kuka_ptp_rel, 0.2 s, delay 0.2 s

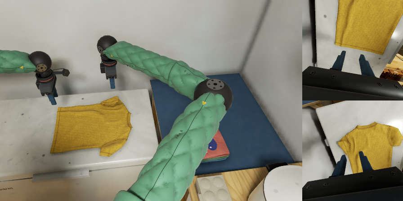R joints 91 39 -96 89 -89 85 -48, 878 -200 195, 0 0 -100, -99 -13 0, 38. L joints 104 29 -115 97 -80 70 -20, 804 66 167, -1 0 -100, -99 -11 1, 41. Torso joints 746. Camera 49 -334 945, 69 -5 -73, -4 -100 3

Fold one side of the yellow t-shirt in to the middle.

R: PTP_REL {A1 -1.89, A2 -1.46, A3 -0.27, A4 -2.90, A5 -0.88, A6 -1.70, A7 -1.61}
L: PTP_REL {A1 -2.30, A2 -1.18, A3 -0.03, A4 -4.35, A5 -0.36, A6 -0.69, A7 -2.72}
